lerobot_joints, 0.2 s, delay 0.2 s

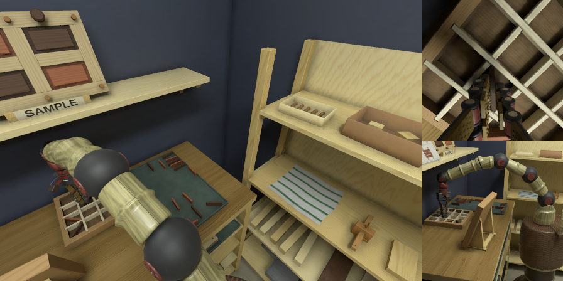R joints 7 39 18 56 0 67 58, 775 -97 49, -1 0 -100, -91 -41 1, 7. Torso joints 123. Base. Camera 22 113 771, 38 -71 -59, -88 -48 1
{"j1.pos": 7.5, "j2.pos": 39.3, "j3.pos": 17.5, "j4.pos": 56.3, "j5.pos": 0.0, "j6.pos": 67.2, "j7.pos": 58.3, "grip.pos": 5, "t1.pos": 123.3, "forward.pos": 0.0, "left.pos": 0.0, "turn_left.pos": 0.0}

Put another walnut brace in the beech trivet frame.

{"j1.pos": 7.6, "j2.pos": 38.9, "j3.pos": 17.8, "j4.pos": 56.6, "j5.pos": 0.3, "j6.pos": 66.6, "j7.pos": 58.1, "grip.pos": 17, "t1.pos": 123.2, "forward.pos": 0.1, "left.pos": -0.1, "turn_left.pos": 0.0}
